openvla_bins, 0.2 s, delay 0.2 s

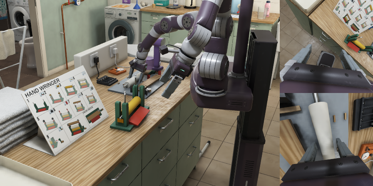R -30 -95 2189, -24 83 49, -85 -43 30, 65. L 92 -23 1225, -47 74 48, -1 -55 84, 94. Base. Camera 836, 0 -92 -40

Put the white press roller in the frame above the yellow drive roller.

128 128 128 128 128 128 175 128 128 128 128 128 128 255 128 128 128
